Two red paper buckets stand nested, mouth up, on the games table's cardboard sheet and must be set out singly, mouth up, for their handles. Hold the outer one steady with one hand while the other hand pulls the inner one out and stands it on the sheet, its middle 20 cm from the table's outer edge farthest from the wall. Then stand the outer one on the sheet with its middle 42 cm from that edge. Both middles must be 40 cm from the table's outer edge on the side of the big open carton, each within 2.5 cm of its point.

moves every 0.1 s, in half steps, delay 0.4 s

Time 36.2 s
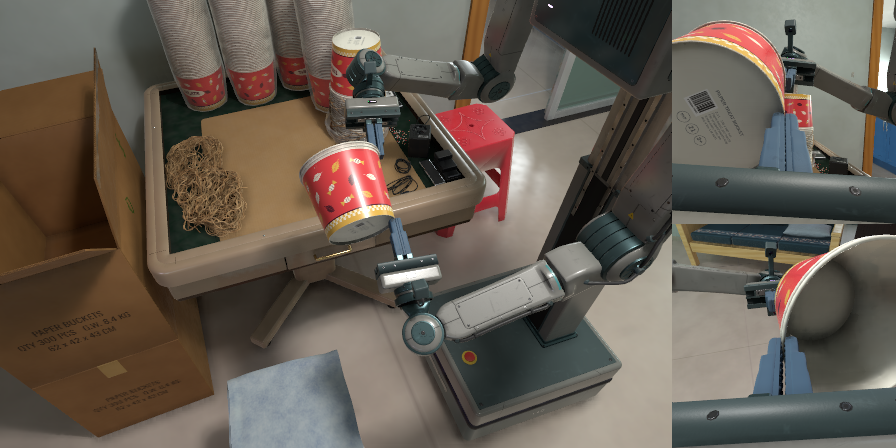C548 R513649428507537407401493490003e590655510 L519661397483462591598503519000e611655372

R466452610
R465446620
R463444623
R463444623
R462446622501500502500
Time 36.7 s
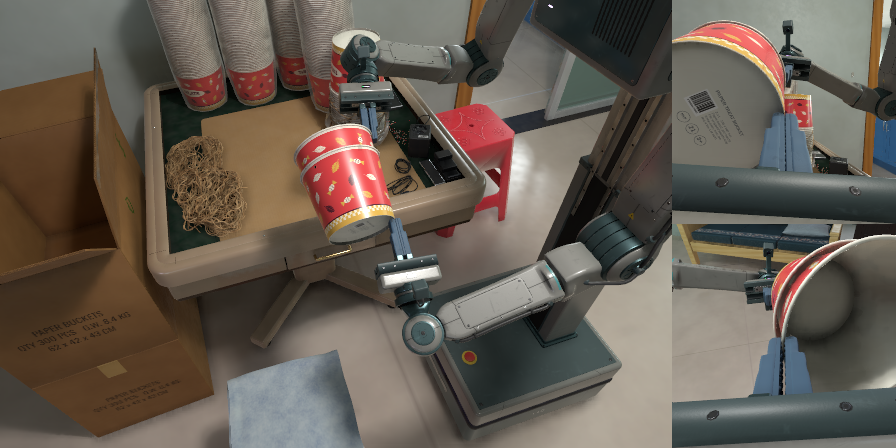C548 R509644439507537407401493490003e584650527 L519661397483462591598503519000e611655372

R460462611510502505500
R456484597522504513500
R459510567530506519500
R462528542538506524500
R466540525541508524500
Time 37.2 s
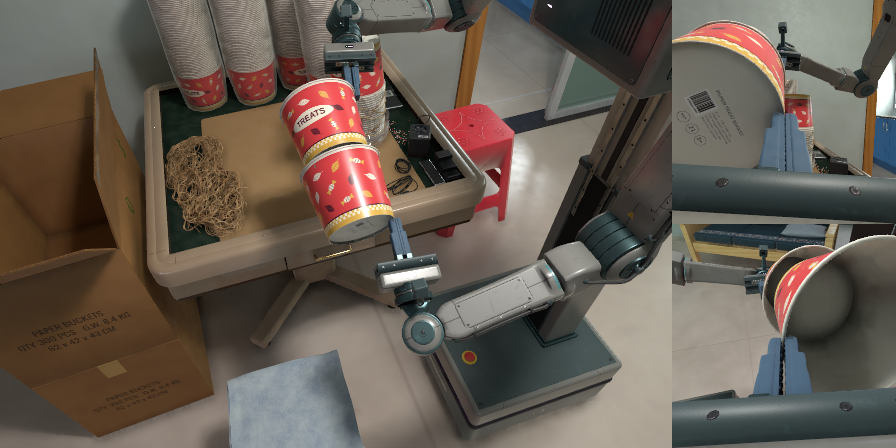C548 R501634464507537408401493490003e575628560 L519661397483462591598503519000e611655372

R468542520543508525500
R468544520543508525500
R468542520542508526500
R468544520542508526500
R468542520542508526500
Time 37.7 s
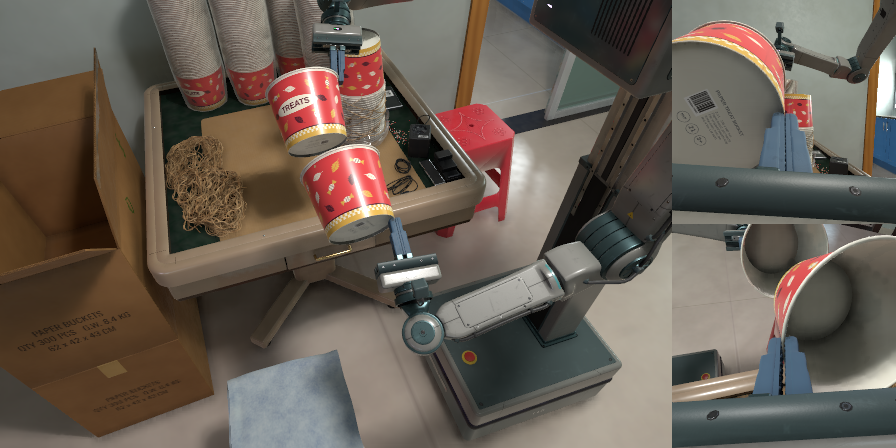C548 R493636479498556417402483490003e571614571 L519661397483462591598503519000e611655371

R468542520543508525500
R468540520543508525500
R468540520543508525500
R468538520543508525500
R469542521542508526500
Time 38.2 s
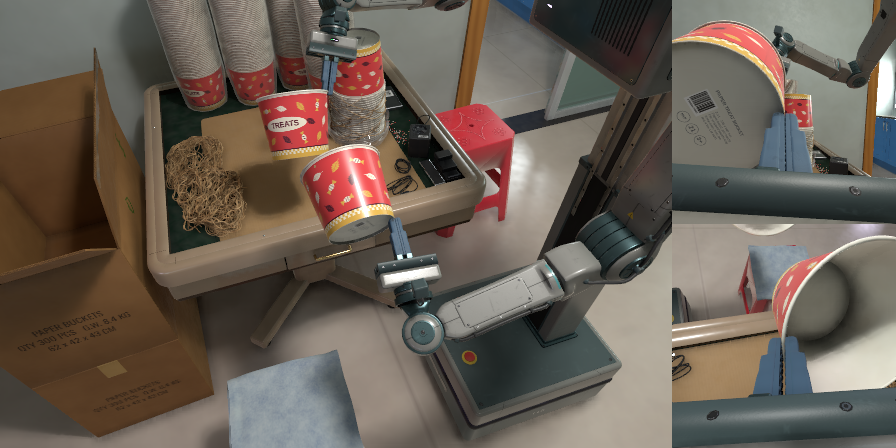C548 R486645483482576437406469489003e570621565 L519661397483462591598503519000e611655371

R469548521542508526500
R470564520540506523500
R475580517535506519500
R484594512525504515500
R491598508516504511500
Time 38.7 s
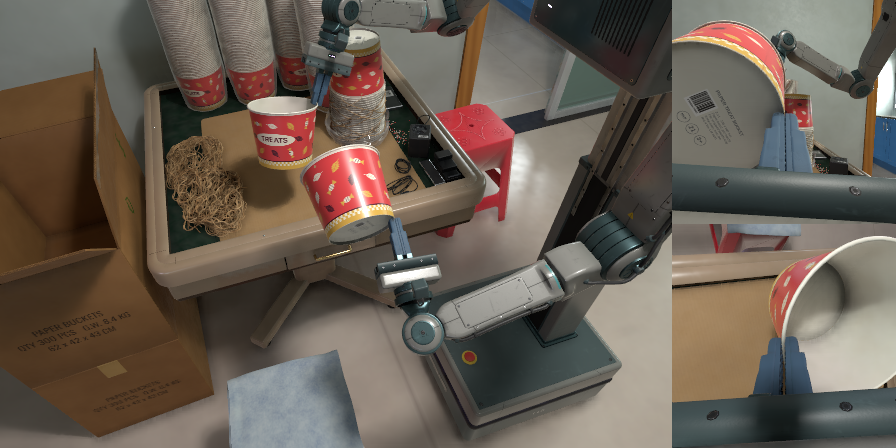C548 R478654487465586463411457482002e571633553 L519661397483462591598503519000e611655372

R498588504509502506500
R501574502
R503562501
R503554498
R503546498
